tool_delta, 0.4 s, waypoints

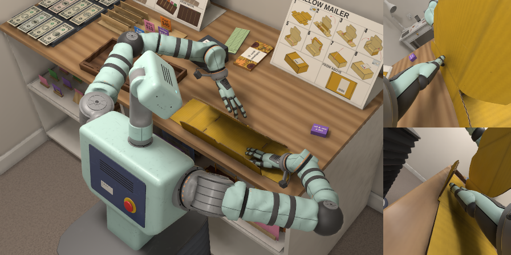R 131 1463 1165, -24 96 16, -64 -29 71, 25, tips 47 87 62, 22 120 81, 4 129 85. L 1 1376 1392, -27 96 -12, -79 -15 60, 19, tips 47 -87 63, 29 -108 92, 4 -129 85. Base. Camera 2230, -6 72 69, 100 8 0

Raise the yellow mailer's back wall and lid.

R499496507506501501485t500500500i500500501m497474520 L474581476499493506501t500500500i496496498m500501501 B500500500
